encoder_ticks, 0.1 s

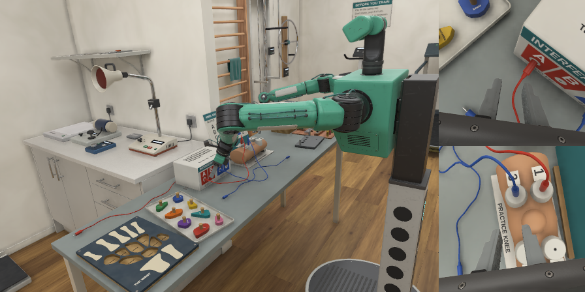R joints 87 37 -99 69 -64 65 -65, 727 -207 175, 1 45 -89, 100 -2 1, 28. L joints 94 40 -121 95 59 -61 97, 685 287 101, 40 22 -89, 46 -89 -1, 28. Torso joints 717. Base. Camera -245 1338 747, 60 -72 -34, -79 -61 -8
3033,2472,927,2835,1316,2790,1311,28,3118,2497,666,3124,2724,1354,3151,28,717,0,0,2048

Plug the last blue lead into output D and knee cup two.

3081,2499,861,2945,1222,2800,1427,28,3111,2495,678,3146,2722,1278,3268,29,717,0,0,2048
